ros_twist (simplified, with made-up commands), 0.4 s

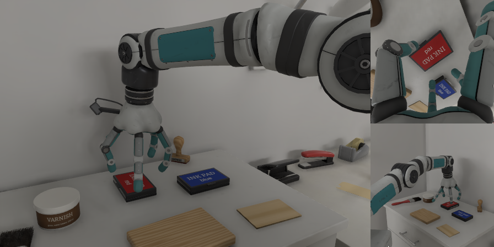R 416 701 931, 10 12 -99, 70 -72 -2, 98, tips 0 -57 147, 112 -36 130, 33 46 147, -34 46 147, -112 -36 130. Camera -162 411 1202, 92 28 -27, 29 -96 0

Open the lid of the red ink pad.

twist: {linear: {x: 0.001, y: 0.000, z: -0.031}, angular: {x: -0.03, y: 0.00, z: -0.01}}
gripper: {position: 0.098}
thumb: {thumb_x: 0.000, thumb_y: 0.000, thumb_z: 0.000}
index: {index_x: 0.003, index_y: 0.000, index_z: -0.004}
middle: {middle_x: 0.000, middle_y: 0.000, middle_z: 0.000}
ring: {ring_x: 0.000, ring_y: 0.000, ring_z: 0.000}
little: {little_x: -0.003, little_y: 0.000, little_z: -0.003}
